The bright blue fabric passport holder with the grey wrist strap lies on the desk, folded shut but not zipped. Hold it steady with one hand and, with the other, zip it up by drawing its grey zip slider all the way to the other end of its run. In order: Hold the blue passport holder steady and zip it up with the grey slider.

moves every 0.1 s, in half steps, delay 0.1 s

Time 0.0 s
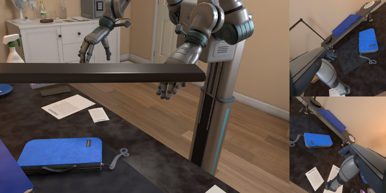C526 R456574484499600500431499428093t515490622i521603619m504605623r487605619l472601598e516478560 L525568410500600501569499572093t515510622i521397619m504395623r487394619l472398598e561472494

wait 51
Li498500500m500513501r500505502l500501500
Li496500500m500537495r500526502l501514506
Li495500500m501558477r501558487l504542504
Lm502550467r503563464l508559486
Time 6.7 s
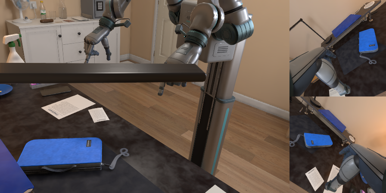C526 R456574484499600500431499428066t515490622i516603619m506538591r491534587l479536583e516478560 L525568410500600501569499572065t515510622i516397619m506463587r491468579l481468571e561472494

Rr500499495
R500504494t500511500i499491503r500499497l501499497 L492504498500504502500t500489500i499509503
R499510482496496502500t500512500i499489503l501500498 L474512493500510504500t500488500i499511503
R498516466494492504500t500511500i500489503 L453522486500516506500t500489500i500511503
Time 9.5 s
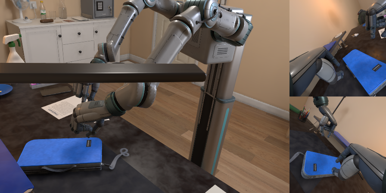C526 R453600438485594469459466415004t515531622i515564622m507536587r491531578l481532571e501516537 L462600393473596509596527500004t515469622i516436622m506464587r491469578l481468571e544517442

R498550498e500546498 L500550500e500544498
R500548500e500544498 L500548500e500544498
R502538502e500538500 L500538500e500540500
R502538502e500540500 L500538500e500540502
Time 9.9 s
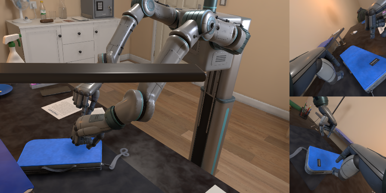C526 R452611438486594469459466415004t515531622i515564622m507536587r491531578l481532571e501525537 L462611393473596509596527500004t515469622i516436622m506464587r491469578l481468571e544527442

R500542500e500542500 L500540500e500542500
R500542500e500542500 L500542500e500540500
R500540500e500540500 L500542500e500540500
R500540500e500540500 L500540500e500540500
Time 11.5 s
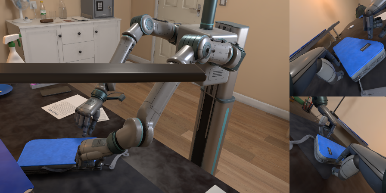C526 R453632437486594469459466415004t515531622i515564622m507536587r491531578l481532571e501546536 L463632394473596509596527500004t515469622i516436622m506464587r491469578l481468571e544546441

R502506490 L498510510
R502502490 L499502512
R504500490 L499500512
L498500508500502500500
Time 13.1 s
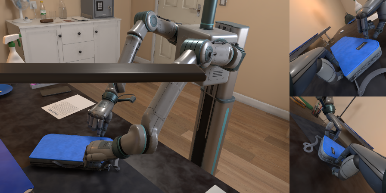C526 R466633438487594468466466412003t515531622i516561622m507536587r491531578l481532571e505541534 L469634397476596514594527478004t515469622i516437622m506464587r491469578l481468571e546548439

R562498505500488498500e497482512 L527500515502532500500
R562498505500490498500i498514501e495486512 L525500515500532500500i500498500
R560498505498490500500i498514501e495488512 L523500517500532500500
R558498505498488500500i498514501 L523500519502532498500
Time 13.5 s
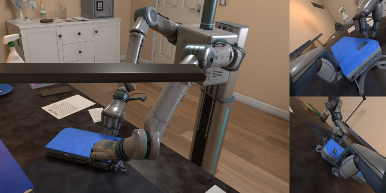C526 R480633440490594468473466410003t515531622i516562622m507536587r491531578l481532571e505537537 L475634399479596519586527458004t515469622i516437622m506464587r491469578l481468571e547552437

R554498504500488500500i498514501e500490506 L521502519502532498500
R554498504500490500500e500492506 L521502521500532500500
R552498504500490500500i498514501e500494504 L521502521500530500500i500497500
R548498502500490500500i498514500 L523502523502530498500i500498500e492522504
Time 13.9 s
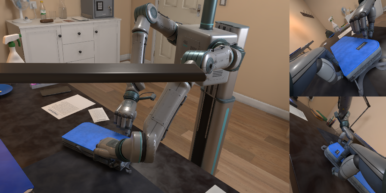C526 R492633442492594467480466408004t515531622i516563622m507536587r491531578l481532571e505534538 L479634403484596523575527439004t515469622i516436622m506464587r491469578l481468571e547557436

R540498500500492498500 L519502521502526498500i500499500e488520509
R532498501500494498500 L515504519502522500500i500501500e489516513
R520496501498496500500i498513501 L511504516500516500500i501503500e486512511
R514496499498496500500i499510502 L509502514500512498500i501505499
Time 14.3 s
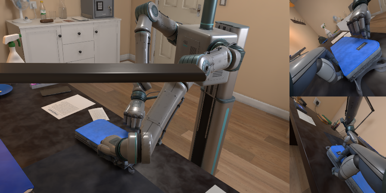C526 R500634443495594467485466407004t515531622i516563621m507536587r491531578l481532571e506533538 L483634406488596526564528428003t515469622i516438622m506464587r491469578l481468571e545561437

R506496498i499507501e494502504 Li501505499
Ri499505501e494502504 Li501504499
Ri499503501 Li501503499
Ri499502501 L504504502500502500500i501503499
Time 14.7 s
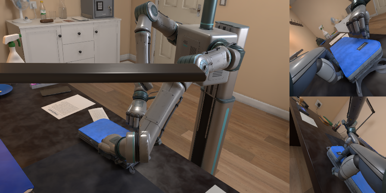C526 R502633443495594466487466407003t515531622i516562621m507536587r491531578l481532571e505533539 L483634408489596527561527426001t515469622i517443621m506464587r491469578l481468571e544562438

Ri499501500 Li501503499
Ri500501500 L502502500i500503499
Ri500501500 Li500504499
Ri500501500
Ri499500500 Li500504499
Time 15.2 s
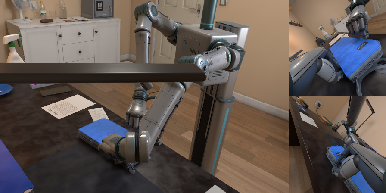C526 R502633443495594466486466407002t515531622i516559621m507536587r491531578l481532571e505533539 L483634408489596527561528425000t515469622i517445620m506464587r491469578l481468571e544562438

Ri500499500
Ri500499500
R502498502t500491500i499508502 L500500498t500505500i499496501
R511496512t500479500i499524502 L494496490i499494502
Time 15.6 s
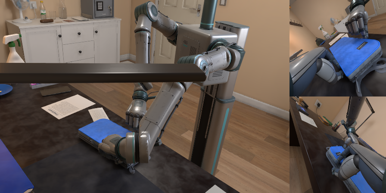C526 R502633443495594466486466407001t515531622i517557621m507536587r491531578l481532571e505533539 L484634408490596527561527425000t515469622i517448619m506464587r491469578l481468571e544562438

R517492519t500470500i498539499 L489490486500502500500i499492502
R513484515504494500500t500478500i500537496 L492476492496512506500i499490502
R506474506506486500500t500488499i501526494 L496462498490522510500i498490502e492494506
R500464502508482500500i500504499 L504454502489526515500i499492501e487472513
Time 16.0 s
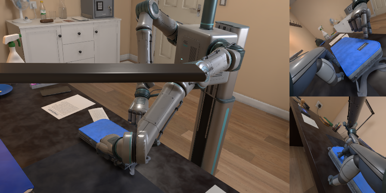C526 R504631446496594467488467406046t515504623i515594621m507536587r491531578l481532571e506530541 L482632406489596526557527423008t515473622i516439622m506464587r491469578l481468571e546567437

R496460500510480500500i500494502 L510454504489528515500e487464517
R484460493510484500500 L520466503489530515500e489462517
R469470489512488499500 L528482503487530515500e487462515
R453484484514496497500 L530492503489528513500
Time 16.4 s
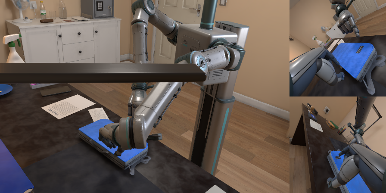C526 R503623446499596473500473404051t515500622i515596621m507536587r491531578l481532571e501528547 L484623406483597520537525410012t515474622i515431623m506464587r491469578l481468571e543560440

R443496481516504497500i500499500 L530498505489528513500
R441500479516508499500 L530498505489530515500e493470518
R443502479514508501500 L532498505489530515500e493472516
R445502480514508499500 L532500505487528513500e493470516
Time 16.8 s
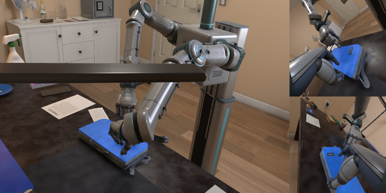C526 R491621442500599485499485401050t515500622i516594621m507536587r491531578l481532571e499533546 L491621407476596515514519403012t515474622i515431623m506464587r491469578l481468571e541552443

R447502482514508499500 L530500505487528513500
R451502482512506501500 L530500505489530513500
R461502484510504502500 L532500503489530513500e495478516
R465502486508504500500 L532500503489530515500e495476520
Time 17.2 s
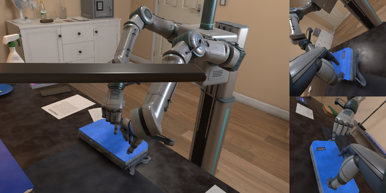C526 R480622439500600495494495400050t515500622i516594621m507536587r491531578l481532571e500539541 L497621408469594512491509401012t515474622i515431623m506464587r491469578l481468571e540545446

R472502491506504500500 L528498505489526513500e499474516
R486500495 L518498503492516506500
L506500502498506502500
R500500500
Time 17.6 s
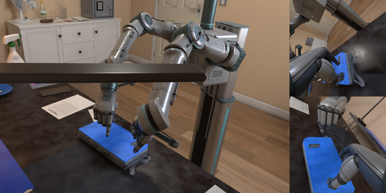C526 R474622437500600500492500400050t515500622i516594621m507536587r491531578l481532571e500545537 L503621408463592511473500404012t515474622i515431623m506464587r491469578l481468571e540540450

hold
hold
hold
hold
hold
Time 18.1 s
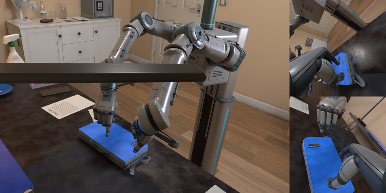C526 R474622437500600500492500400050t515500622i516594621m507536587r491531578l481532571e500544537 L503621408462592511472500404012t515474622i515431623m506464587r491469578l481468571e540540450

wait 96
R496512500502508500500 L495510486500502500500
R492522500500512500500 L489522472e499544478
R494526498500510500500 L486528465500504500500e499560472
R496526500 L484528465e505562470
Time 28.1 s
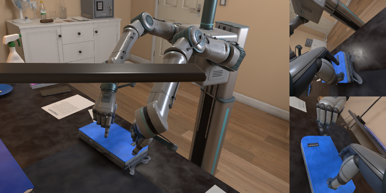C526 R473624437500600500487500401050t515500622i516594621m507536587r491531578l481532571e501545536 L502623406463592511472500404012t515474622i515431623m506464587r491469578l481468571e540544447

R498518500 L484528467500504500500e515566467
R500512500 L487528471e517572467
R500510500 L489534480498502502500e513560477
R500510500e500506502 L492538492498502502500e509552488
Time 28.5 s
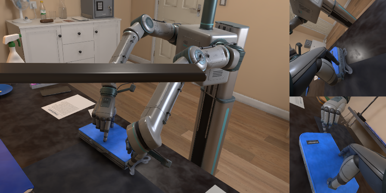C526 R473629437500600500485500401050t515500622i516594621m507536587r491531578l481532571e501547535 L499629398463592513469501405012t515474622i515431623m506464587r491469578l481468571e542559440

R500514502t500501500e500504496 L494534502e502534498
R500516500t501513501i500493502m500500498r500499498l501500499 L496524506500500500500e494514508
R500518500t501530498i501477502m500498496r500499496l501499496 L500516510
Rt502543493i502462498m500498496r500499496l502499496 L505508512
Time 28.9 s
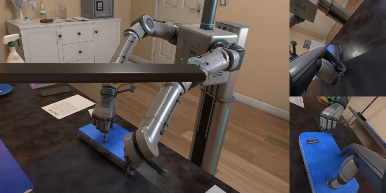C526 R473629437500600501485501401050t515500622i516593621m507536587r491531578l482532570e502547535 L498636398463592513468500405012t515474622i515431623m506464587r491469578l481468571e543567439

Rt502532497i502471499m500498496r500499496l502500496 L505504512
R502520502t500503501i501491500m500498496r500499496l502500496 L505504512
Rt498467504i499526498m500501503r500501503l500500504 L502502508
Rt498467502i499532496m500503505r500501503l500500505
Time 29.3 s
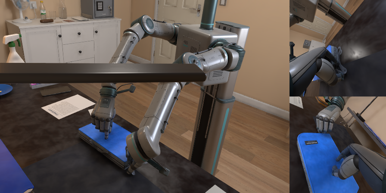C526 R472628436500600498484498401004t517533620i516570623m507534581r492530573l483531564e501548535 L499637401463592512468500405012t515474622i515431623m506464587r491469578l481468571e539563443

Rt499469500i500532494 Lt501493499i500502500m500500499r500500499l501500499
Rt499472499i500507498r500501502l500501502 Lt501488497i501507499m500502496r500501496l502501496
Rt499475499i500496501 Lt501490497i501508499m500502496
Rt500479498i500493502l500501502 Lt499506501i499497500m500499501r500500501l500499502
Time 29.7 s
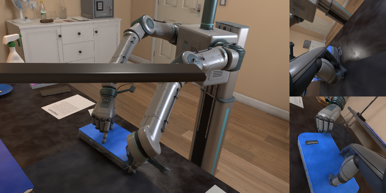C526 R472629436500600500485500401048t515507621i515602619m507536586r492531577l483531569e502548535 L499637401463592513468500405004t515468621i516434622m506464586r491469577l482468569e539563444

Ri500496501 Lt499510502i499493501m500499503l500499502
Rt501494499i500496501 L498502500i499494501m500499503l500499502
Rt501501500i500495501 Ll500499502
Rt501504501
